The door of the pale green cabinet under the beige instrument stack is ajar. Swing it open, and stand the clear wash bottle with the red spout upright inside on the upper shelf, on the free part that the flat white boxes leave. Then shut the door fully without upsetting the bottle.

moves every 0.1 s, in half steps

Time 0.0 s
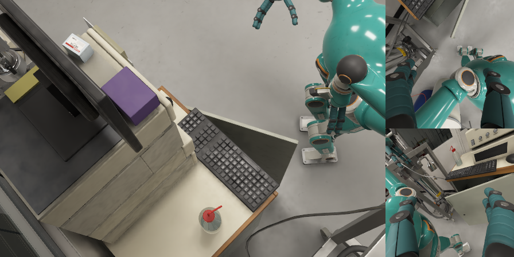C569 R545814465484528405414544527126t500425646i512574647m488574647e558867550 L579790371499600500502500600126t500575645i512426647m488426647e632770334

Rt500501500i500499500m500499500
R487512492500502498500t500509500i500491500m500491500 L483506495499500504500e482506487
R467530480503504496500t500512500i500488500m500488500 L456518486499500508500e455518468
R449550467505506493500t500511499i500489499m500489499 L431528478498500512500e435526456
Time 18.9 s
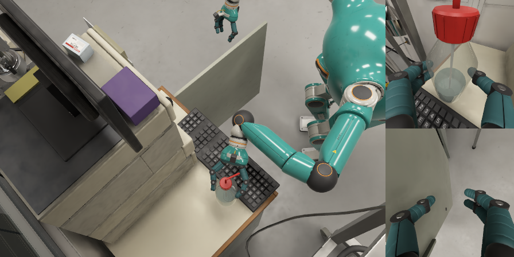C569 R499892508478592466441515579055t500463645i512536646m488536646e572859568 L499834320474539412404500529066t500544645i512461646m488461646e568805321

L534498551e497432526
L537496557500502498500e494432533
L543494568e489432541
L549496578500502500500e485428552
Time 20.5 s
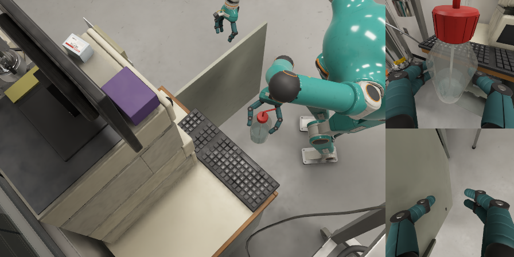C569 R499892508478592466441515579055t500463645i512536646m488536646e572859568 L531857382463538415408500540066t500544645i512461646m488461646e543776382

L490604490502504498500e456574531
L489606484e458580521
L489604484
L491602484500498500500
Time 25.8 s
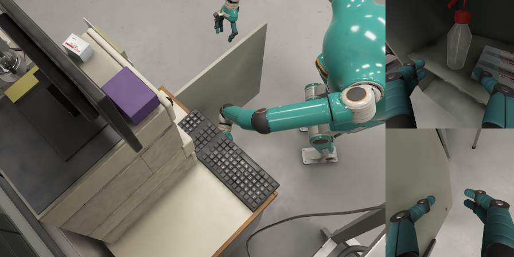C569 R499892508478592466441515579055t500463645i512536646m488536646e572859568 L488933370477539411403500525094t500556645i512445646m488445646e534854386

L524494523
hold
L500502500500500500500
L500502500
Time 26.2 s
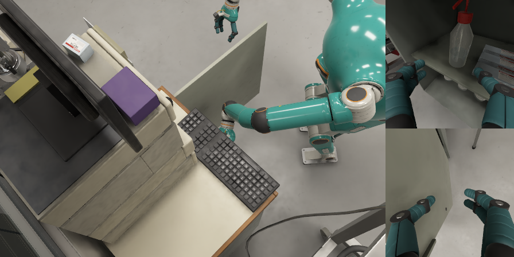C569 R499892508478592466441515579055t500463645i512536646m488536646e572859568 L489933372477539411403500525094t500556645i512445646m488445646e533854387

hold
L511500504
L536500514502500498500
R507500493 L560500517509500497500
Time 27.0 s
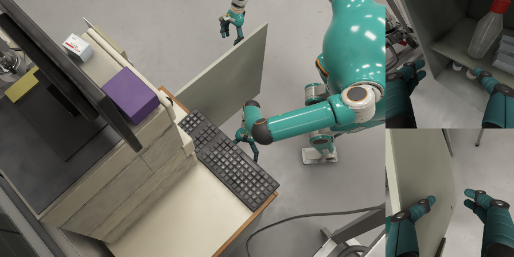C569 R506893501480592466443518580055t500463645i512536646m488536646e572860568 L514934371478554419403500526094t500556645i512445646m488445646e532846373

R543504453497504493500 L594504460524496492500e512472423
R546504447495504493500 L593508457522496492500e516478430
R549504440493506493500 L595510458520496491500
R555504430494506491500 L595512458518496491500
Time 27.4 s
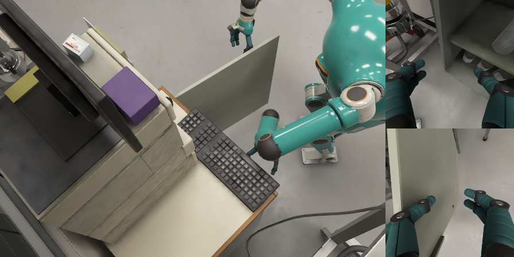C569 R517894489483591463447523582055t500463645i512536646m488536646e572864566 L535936363483568428403501524094t500556645i512445646m488445646e536842357

R557506419492506490500 L592514459517496493500
R557506408490508490500t500499500 L592514459517496493500
R552504403489508492500 L592514459518496491500e535496441
R546504400489508494500 L592516459518496491500e536494443
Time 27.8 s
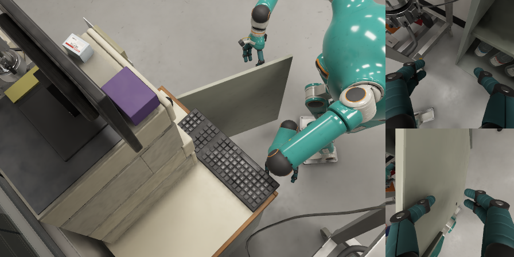C569 R529895468487590457454533583055t500463645i512536646m488536646e567872556 L556939354489577438402503522094t500556645i512445646m488445646e544841343

R540506401487508494500 L592516461516496493500e550506436
R534506398485506493500 L592516461516496493500e563512428
R529506395485508495500 L590516461516496493500e571510429
R523506392486508498500 L581516466514496492500e570504437
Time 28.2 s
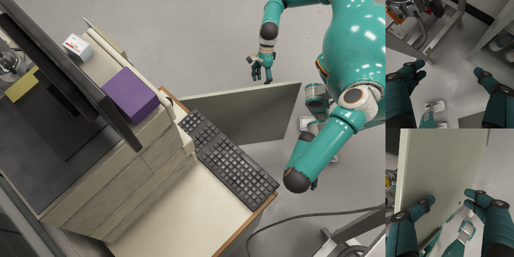C569 R536897445488585449460543581055t500463645i512536646m488536646e563881541 L576943346495584447402506519094t500556645i512445646m488445646e557843328

R517506391486508500500 L570514470511496494500e560498450
R509508392484508501500 L551510478509498495500e545498465
R503508393483508503500 L524504490
R496506394483510503500
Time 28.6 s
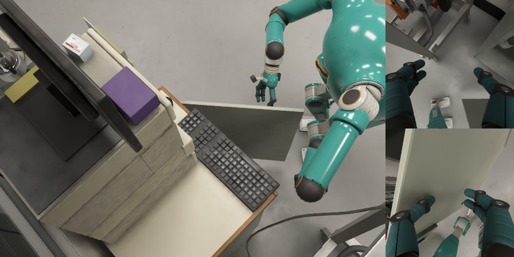C569 R538899421484579441464551578055t500463645i512536646m488536646e561888522 L585945343497587451402507519094t500556645i512445646m488445646e566843321

R490506393483510503500
R482506393485510505500e522526408
R476508396486510508500e528524410
R471508397484510509500e539522407
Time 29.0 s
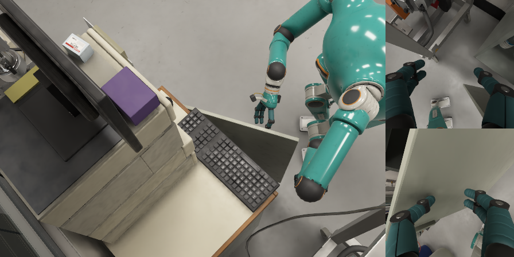C569 R534900398477571434468558574056t500463645i512536646m488536646e565893502 L584945343497587451402508518094t500556645i512445646m488445646e566843321

R466508405486510510500e533512416
R463508412488510510500e516498430
R461508420490508510500e504488442
R460506428490508510500e501484449
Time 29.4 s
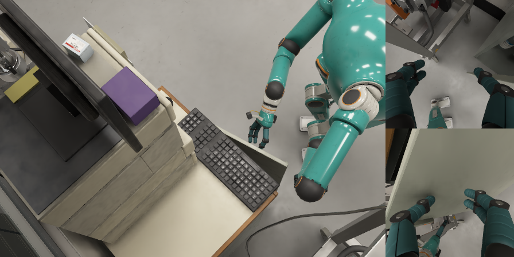C569 R526901378468564430468563571055t500463645i512536646m488536646e569893486 L584945343497587451402508518094t500556645i512445646m488445646e566843321

R460506438490508508500
R461508446492508509500
R462506453492506509500
R465504459495506507500
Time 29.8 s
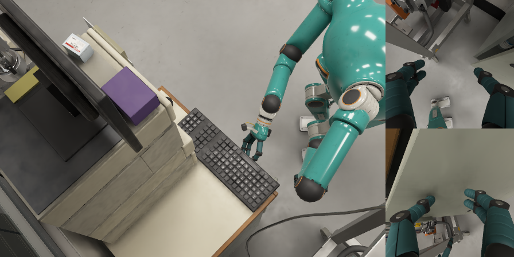C569 R518903366461557428468565569056t500463645i512536646m488536646e569889476 L584945343497587451402508518094t500556645i512445646m488445646e566843321

R469504466495506507500
R473504471497504506500
R476504477497504506500
R483504483e494486487
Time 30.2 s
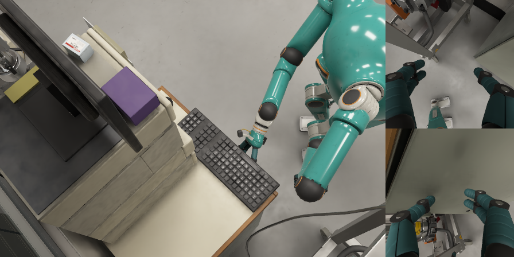C569 R513903360456554428467565569056t500463645i512536646m488536646e569885470 L584945343497587451402508518094t500556645i512445646m488445646e566843321

R488502488498502502500e494490491
R492500490500502502500e497494491
R493500493500502502500e499496492
R495500495e501494494
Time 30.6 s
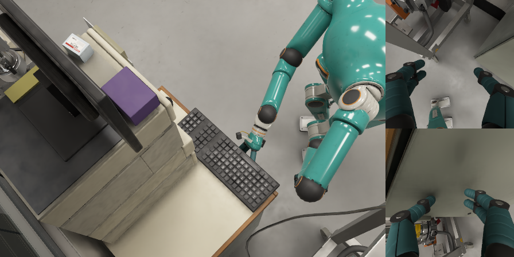C569 R511903358455553428467565568054t500464645i512536646m488536646e568883468 L584945343497587451402508518094t500556645i512445646m488445646e566843321

R494500497500502500500e501496496
hold
Rt500498501
hold
R502500511t500489501i500508500m500508500
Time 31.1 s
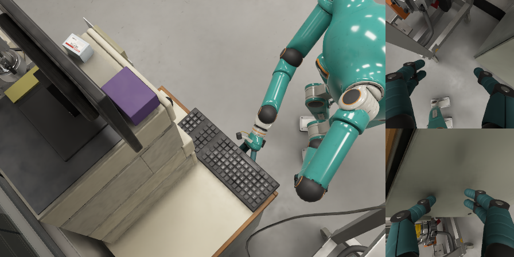C569 R511903358455553428467565568054t500465645i512536646m488536646e568883468 L584945343497587451402508518094t500556645i512445646m488445646e566843321

R520500534t500478500i500516500m500516500
R543498556t500474499i500523500m500523500
R555496569500502500500t500476500i500526500m500526500
R557496571t500482501i500523500m500523500e552554552
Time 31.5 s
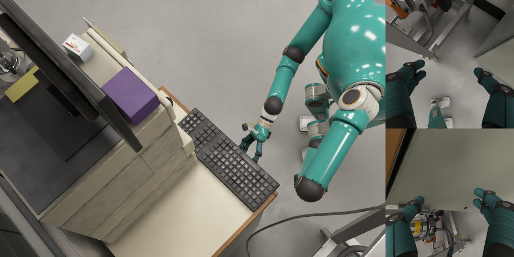C569 R519903368454553428467565569104t500437645i512559647m488559647e574892477 L584945343497587451402508518094t500556645i512445646m488445646e566843321

R551498566500502498500t500491501e555548546
R538498551t500495500i500507499m500507499e538532535
R518498525t500496499i500502500m500502500e517514519
R505500507500500500500t500497499e503504507
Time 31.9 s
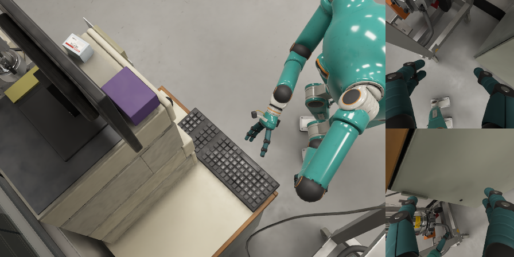C569 R527902379454553429468565569126t500426646i512574646m488574646e582899484 L584945343497587451402508518094t500556645i512445646m488445646e566843321

hold
hold
hold
hold
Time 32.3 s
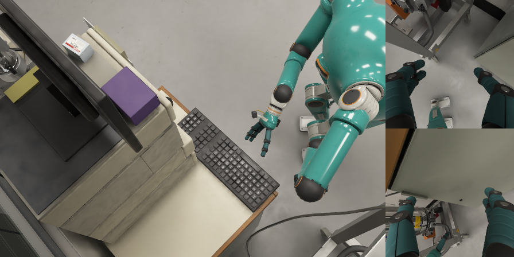C569 R527902379454553429468565569126t500424645i512574647m488574647e582900484 L584945343497587451402508518094t500556645i512445646m488445646e566843321

hold
hold
hold
hold
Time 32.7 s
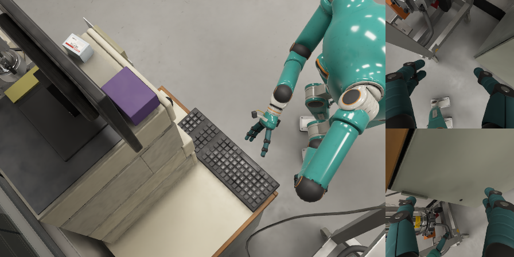C569 R527902379454553429468565569126t500424645i512574647m488574647e582900484 L584945343497587451402508518094t500556645i512445646m488445646e566843321

done
